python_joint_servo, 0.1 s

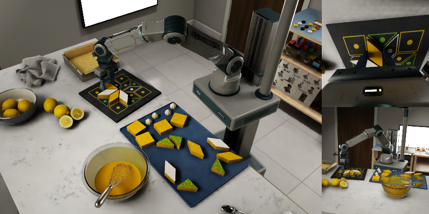R joints 0 48 -42 81 34 63 25, 602 -250 37, 1 0 -100, -95 -30 0, 45. Torso joints 509. Base. Camera 975 954 1004, -36 -65 -67, -87 49 1
arm.servo_j([-0.003, 0.845, -0.726, 1.416, 0.590, 1.097, 0.442])
arm.gripper.move(0.045)
torso.move(0.509)
base.move(0.000, 0.000, 0.000)

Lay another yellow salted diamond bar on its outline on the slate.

arm.servo_j([-0.006, 0.832, -0.732, 1.409, 0.582, 1.114, 0.448])
arm.gripper.move(0.052)
